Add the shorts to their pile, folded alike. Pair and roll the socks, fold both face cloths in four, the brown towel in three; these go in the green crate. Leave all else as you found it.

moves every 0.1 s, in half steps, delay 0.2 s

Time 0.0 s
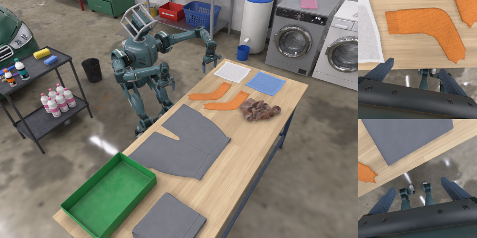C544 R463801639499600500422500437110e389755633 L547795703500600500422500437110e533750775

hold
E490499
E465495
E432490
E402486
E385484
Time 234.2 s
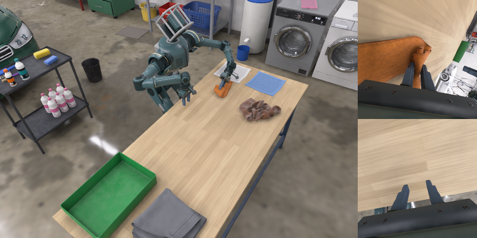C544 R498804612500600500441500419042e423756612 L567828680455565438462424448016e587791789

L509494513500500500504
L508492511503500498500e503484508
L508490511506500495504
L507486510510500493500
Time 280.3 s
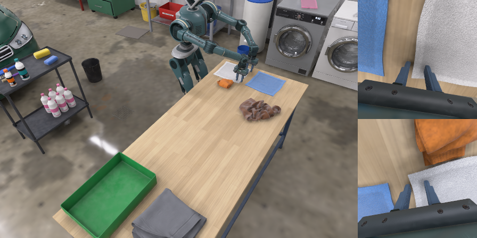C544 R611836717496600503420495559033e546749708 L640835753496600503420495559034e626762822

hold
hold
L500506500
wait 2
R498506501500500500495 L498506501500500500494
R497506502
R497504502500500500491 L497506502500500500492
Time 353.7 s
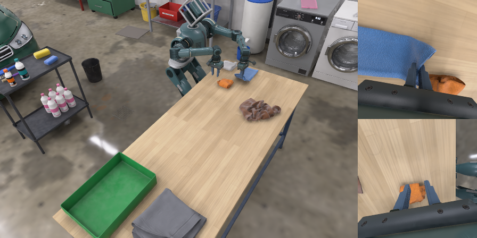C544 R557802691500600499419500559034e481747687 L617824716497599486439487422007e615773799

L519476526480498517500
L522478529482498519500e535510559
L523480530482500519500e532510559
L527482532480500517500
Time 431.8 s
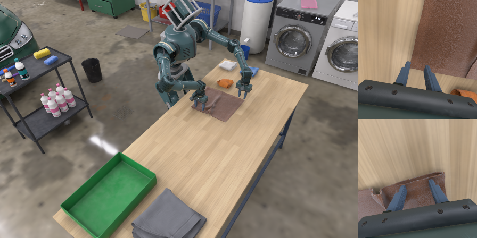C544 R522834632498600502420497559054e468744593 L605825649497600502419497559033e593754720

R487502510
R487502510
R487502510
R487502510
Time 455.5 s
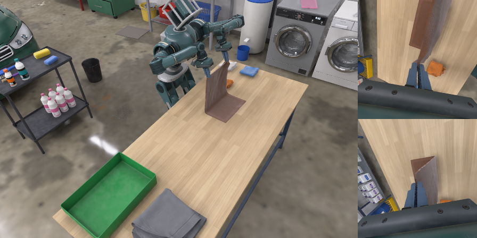C544 R537759623529593479425535556003e457715596 L574758672528594479425535556005e602718744

R483522510505500506500 L484520512505500506500
R487520510504500505500 L487518510505500506500
R492512506502500503500 L492512506
hold
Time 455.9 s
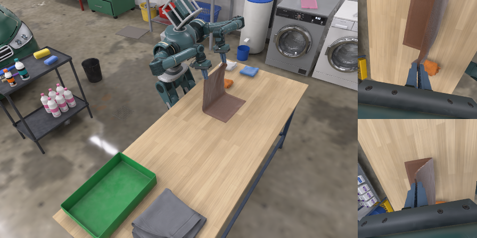C544 R533764626524595482423530557003e456716596 L570763675524595482423530557005e602720744

hold
hold
hold
hold
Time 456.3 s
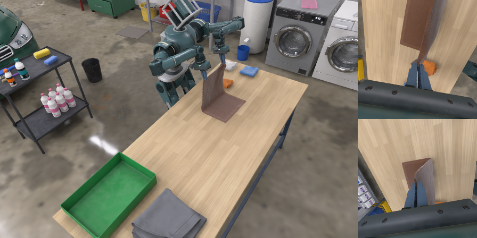C544 R532765627523596483423528557003e456717596 L569764676522596483423528557005e603721744

hold
hold
hold
R494506505504502505500 L496506505502500503500
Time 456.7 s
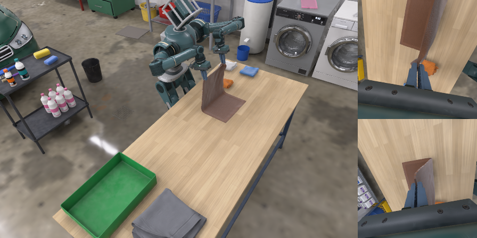C544 R532765627523596483423528557003e456717596 L569764676522596483423528557005e603721744

R486514511506502508500 L490514510505500506500
R482520513506502508500 L487520512506500508500
R481522514506502508500 L487520512509502508500
R482522516507502510500 L487522512509502508500
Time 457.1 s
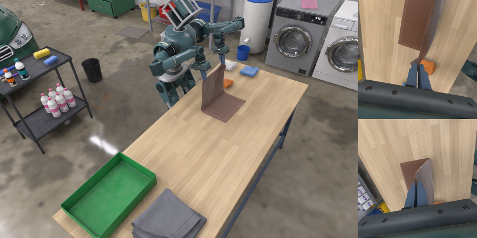C544 R530766628520597485423525558003e456717595 L568765677520597485422525558005e603722744

R480522517508500511500 L485524514508502511500
R480524517508500511500 L485526514508502511500
R479526516508502511500 L485526514508502511500
R478528517510504513500e506502501 L484526515508502511500
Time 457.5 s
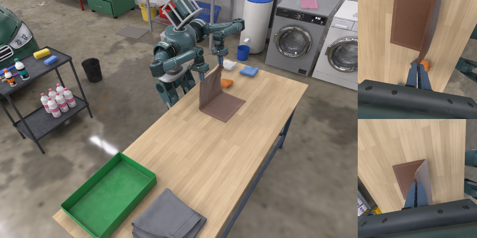C544 R526771631513599490422517560003e456719595 L565770679513599490422516560005e603725744

R478530517510502513500 L482528516510502513500
R479528518510502513500 L482528516510502513500
R478530517511502514500 L482530516511502512500e502516499
R478532517510502513500 L482532516511502512500e502518499
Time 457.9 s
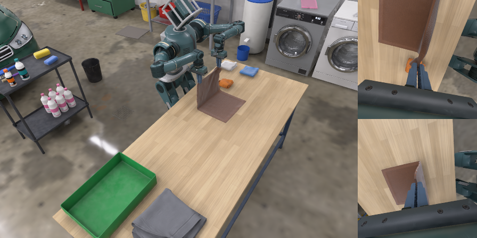C544 R522777635505600496422506562003e457720595 L561776682504600496422506562005e604729744

R479534518510500513500 L480532517510500513500e501520502
R479534518510500513500 L479534518510500513500
R476532518510500513500 L477534520510500513500
R476534518510500513500 L474534519510500513500
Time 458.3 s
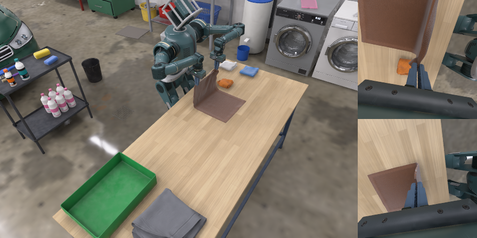C544 R517784639495600504422494563003e458723594 L557783686495600504422494562005e605733744

R476536518510500513500e508510497 L476534518510500513500
R479536516510500513500 L480534517510500513500
R481536514510500513500 L484536515510500513500
R486536511510500513500 L486536511510500513500
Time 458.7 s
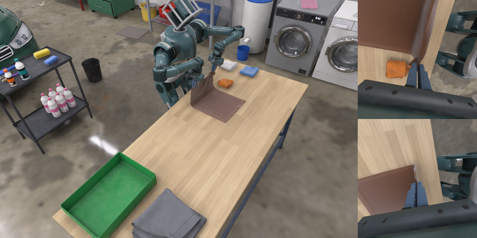C544 R512791643486598511424482562003e459727593 L552791690485598511423482562005e605739744

R492534506510500513500 L490534507510500513500
R500534500511500514500 L498534501510500513495
R506532495511500514500 L506534495511500514500
R513532488509500516500 L514532489511500514500
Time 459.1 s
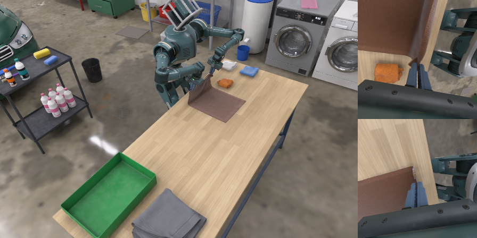C544 R509799646476595518426470560003e462731593 L549798692476595518426470560005e605745744

R518532484511500514500 L519532486511500514500
R521530484510500513500 L521530484510500513500
R519530486510500513500 L518528484510500513500
R518528484510500513500 L519528486510500513500
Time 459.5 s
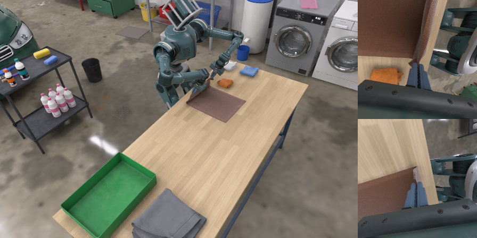C544 R511806643466590526430457557003e468735593 L552806690466590525430457557003e604751744

R518526484508500511500 L521528484508500511500
R520524483508500511500 L520526483508500511500
R520524483508500511500 L518524484508500511500
R520522483507500510500 L519522486507500510500
